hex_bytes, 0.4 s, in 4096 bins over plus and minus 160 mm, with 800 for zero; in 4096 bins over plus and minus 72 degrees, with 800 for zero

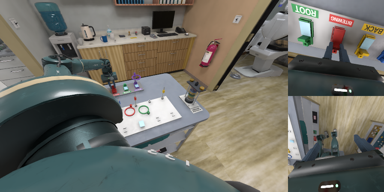R 388 187 -23, 0 100 0, 69 0 -72, 110. L -258 499 628, 4 100 6, -94 6 -33, 20. Base. Head 46 44. Camera 546, 0 69 72, 100 0 0

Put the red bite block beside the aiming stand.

8008008008008008000007E77ED8397BE8337FEE2B800800800800800
